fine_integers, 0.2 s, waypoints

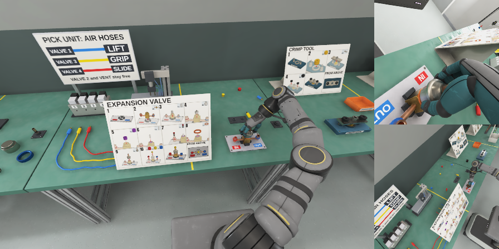R 480 -192 72, 0 0 -100, -19 98 0, 29, tips 13 18 104, 18 60 105, 3 61 105. Base. Camera 20 149 655, 69 -7 -72, -11 -99 0
48044,-19175,7174,2946,-31265,36,2916,1285,1841,10420,1813,5956,10508,346,6079,10488,0,0,0

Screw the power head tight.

48302,-19070,6977,-11725,-29218,97,1467,1409,3339,10085,1706,4811,10261,338,5469,10386,-21,56,1
